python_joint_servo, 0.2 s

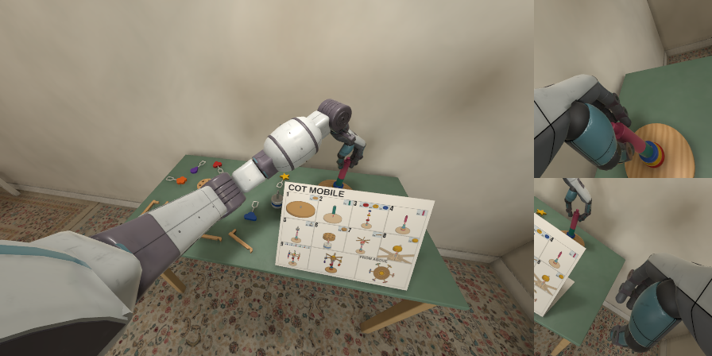R joints 74 84 -28 120 87 -70 12, 617 -408 362, 0 0 -100, 92 39 0, 38, tips 21 29 153, 34 87 154, 9 87 154. L joints 83 19 -36 81 46 -80 -3, 898 55 188, -1 0 -100, -80 60 1, 24, tips 22 -37 153, 34 -82 154, 9 -80 155. Torso joints 408. Base. Head 30 42. Camera 218 42 645, 64 37 -67, 50 -87 0
right.servo_j([1.283, 1.460, -0.496, 2.099, 1.511, -1.214, 0.216])
right.gripper.move(0.038)
right.move_thumb(0.021, 0.029, 0.153)
right.move_index(0.034, 0.087, 0.154)
right.move_middle(0.009, 0.087, 0.154)
left.servo_j([1.453, 0.327, -0.632, 1.406, 0.806, -1.388, -0.045])
left.gripper.move(0.024)
left.move_thumb(0.022, -0.037, 0.153)
left.move_index(0.034, -0.082, 0.154)
left.move_middle(0.009, -0.080, 0.155)
torso.move(0.408)
base.move(0.000, 0.000, 0.000)
head.move(0.524, 0.735)

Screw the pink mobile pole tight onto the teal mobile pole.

left.servo_j([1.418, 0.294, -0.649, 1.497, 0.495, -1.472, 0.412])
left.gripper.move(0.020)
left.move_thumb(0.022, -0.039, 0.153)
left.move_index(0.034, -0.078, 0.155)
left.move_middle(0.008, -0.080, 0.155)
